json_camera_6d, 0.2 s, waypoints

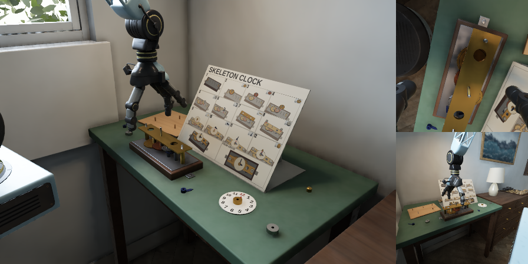R -148 -49 986, 1 92 40, 62 -32 71, 131, tips 0 -79 176, 30 125 157, 0 75 178, -30 125 156. Base. Camera 494, 0 -92 -40
{"arm": {"position": [-0.148, -0.049, 0.986], "rotation": [-0.782, -0.245, 0.573, 0.623, -0.320, 0.714], "gripper": 0.131, "thumb": [0.000, -0.079, 0.176], "index": [0.030, 0.125, 0.157], "middle": [0.000, 0.075, 0.178], "ring": [-0.030, 0.125, 0.156]}, "base": [0.000, 0.000, 0.000]}

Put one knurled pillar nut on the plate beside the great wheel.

{"arm": {"position": [-0.163, -0.058, 1.002], "rotation": [-0.873, -0.198, 0.447, 0.488, -0.352, 0.798], "gripper": 0.115, "thumb": [0.000, -0.072, 0.176], "index": [0.030, 0.124, 0.157], "middle": [0.000, 0.065, 0.177], "ring": [-0.030, 0.124, 0.157]}, "base": [0.000, 0.000, 0.000]}
